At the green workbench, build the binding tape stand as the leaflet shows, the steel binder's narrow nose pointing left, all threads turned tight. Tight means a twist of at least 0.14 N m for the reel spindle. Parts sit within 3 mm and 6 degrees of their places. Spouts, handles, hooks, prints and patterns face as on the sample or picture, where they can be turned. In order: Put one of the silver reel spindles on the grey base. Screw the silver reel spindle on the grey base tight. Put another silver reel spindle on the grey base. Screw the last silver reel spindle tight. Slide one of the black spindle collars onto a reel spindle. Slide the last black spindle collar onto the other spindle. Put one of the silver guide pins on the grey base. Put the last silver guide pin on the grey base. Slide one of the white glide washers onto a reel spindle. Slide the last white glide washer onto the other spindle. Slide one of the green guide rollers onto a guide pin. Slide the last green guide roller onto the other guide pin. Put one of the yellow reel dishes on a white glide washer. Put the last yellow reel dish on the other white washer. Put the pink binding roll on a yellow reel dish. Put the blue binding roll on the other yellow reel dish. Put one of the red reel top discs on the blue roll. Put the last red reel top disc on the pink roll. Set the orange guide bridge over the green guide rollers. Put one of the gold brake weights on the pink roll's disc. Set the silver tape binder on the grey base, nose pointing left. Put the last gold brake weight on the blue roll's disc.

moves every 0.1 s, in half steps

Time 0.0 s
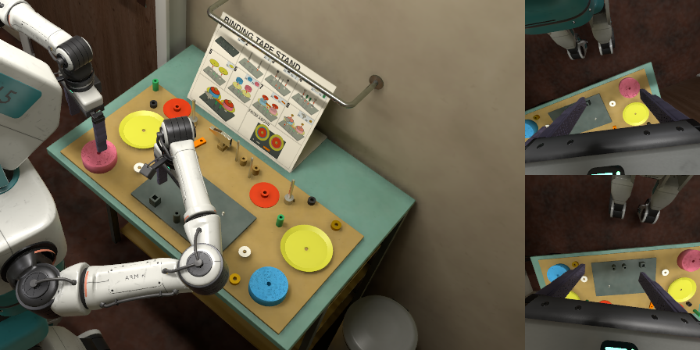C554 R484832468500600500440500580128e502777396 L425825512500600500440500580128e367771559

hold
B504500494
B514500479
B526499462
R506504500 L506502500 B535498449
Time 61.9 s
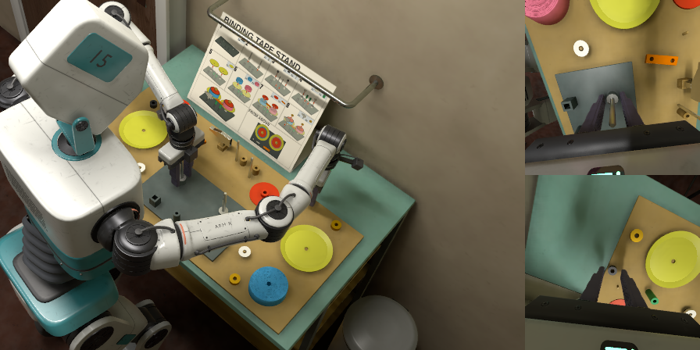C554 R577880508500600500458500409039e538807444 L483881518500600500565500576036e436786569

L501500498500430500500
L500500500500398500500e501492498
L500500500500390500500
L500500500500388500500
L500500500500388500500
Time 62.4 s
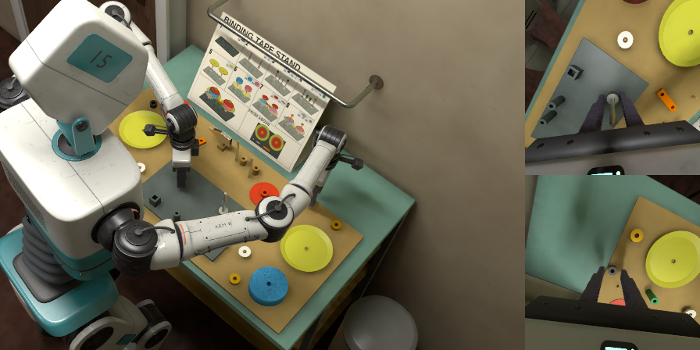C554 R577880508500600500458500409039e538807444 L483881517500600501485499599036e436785569

L500500500498388499500
L500500500498388499500e501494498
L500500500500388500500
L500500500500388500500
L500500500500388500500
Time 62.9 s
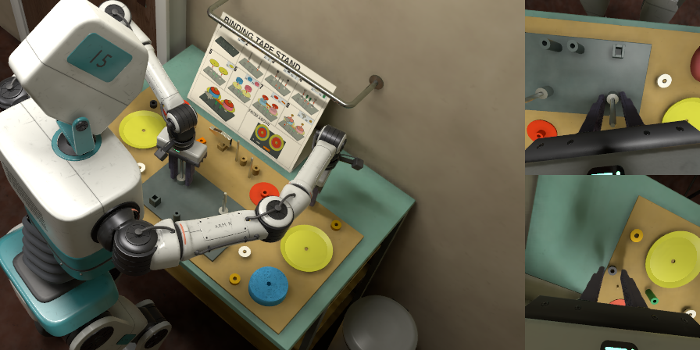C554 R577880508500600500458500409039e538807444 L483881517500600500406500535036e436784569

L500500500500388500500
L500500500500388500500e501492498
L500500500500390500500
L500500500500390500500
L500500500500388500500e501492498
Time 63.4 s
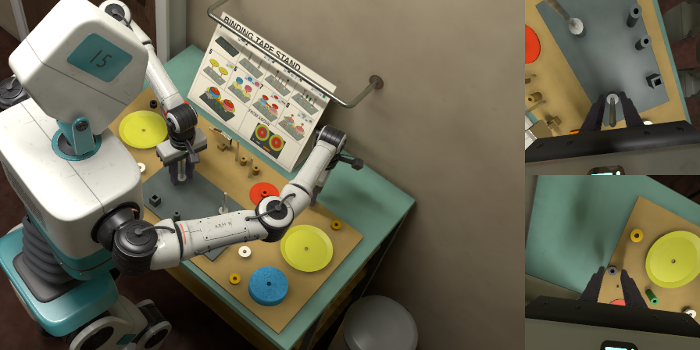C554 R577880508500600500458500409039e538807444 L483881517500600500423500437036e437783568

L500500500500388500500
L500500500500388500500
L500500500500388500500
L500500500500388500500e501488496
L500500500500388500500
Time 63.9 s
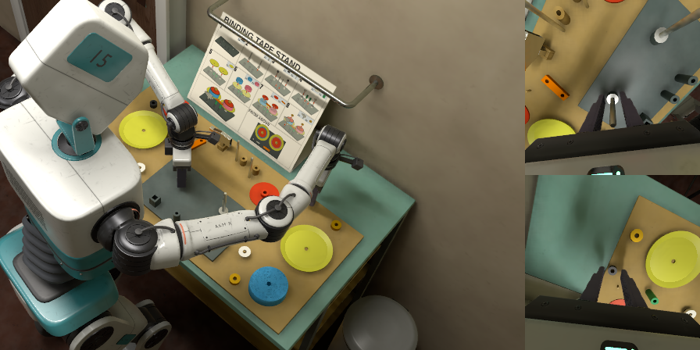C554 R577880508500600500458500409039e538807444 L483881517500600500517500402036e437781567

L500498500500388500500
L500500500500388500500
L500500500500388500500
L500500500502388501500e505486493
L500500500502388501500
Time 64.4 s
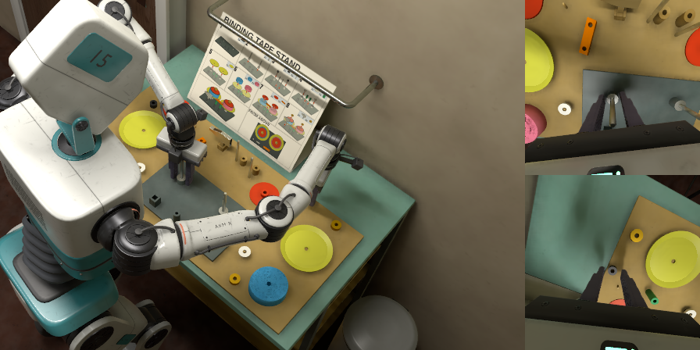C554 R577880508500600500458500409039e538807444 L483881517500600500594500467036e437779566

L500500500500388500500
L500500500500388500500
L500500500500414500487
L500500500500458500500
hold
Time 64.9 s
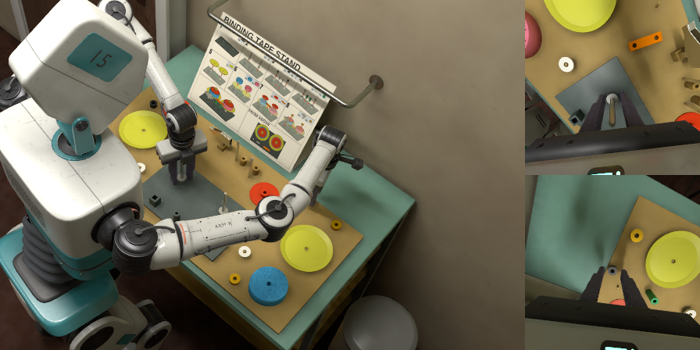C554 R577880508500600500458500409039e538807444 L483881517500600500589500545036e438777566

hold
hold
hold
L500500500500526500495e501496498
L500500500500570500500
L500500500500600500500
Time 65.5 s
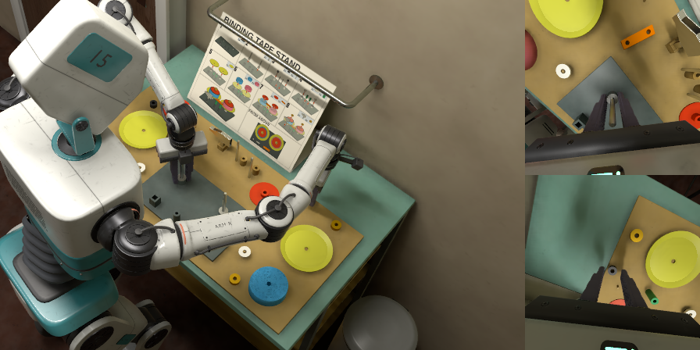C554 R577880508500600500458500409039e538807444 L483881517500600500597500523026e438777566

L500500500500610500500
L500500500500612500500
L500500500500612500500e499506502
L500500500500612500500
L500500500500612500500
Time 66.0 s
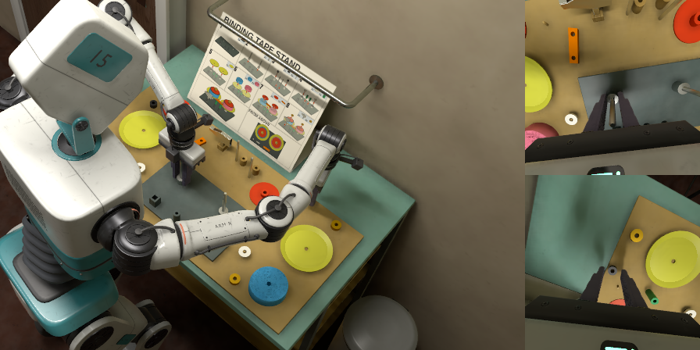C554 R577880508500600500458500409039e538807444 L483881517500600500569500427026e437780567

L500500500500612500500
L500500500500612500500
L500500500500596500500e500500500
L500500500500566500500
L500500500500544500500
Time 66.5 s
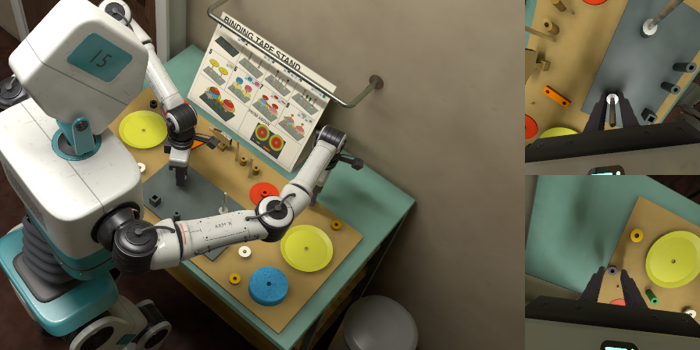C554 R577880508500600500458500409039e538807444 L483881517500600500486500401026e437781567

L500500500500536500500
L500500500500536500500
L500500500500538500500
L500500500500554500500
L500500500500582500500
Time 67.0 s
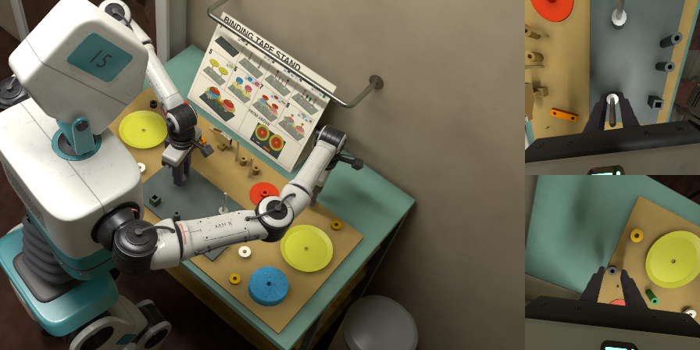C554 R577880508500600500458500409039e538807444 L483881517500600500448500414026e437782568

L500500500500604500500
L500500500500612500500e500502500
L500500500500594500500
L500500500500564500500
L500500500500544500500
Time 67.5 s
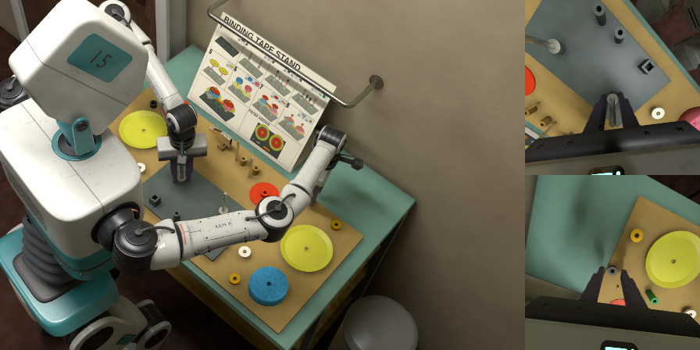C554 R577880508500600500458500409039e538807444 L483881517500600500401500483026e437784568

L500500500500538500500
L500500500500538500500
L500500500500536500500
L500500500500552500500
L500500500500584500500e500498500
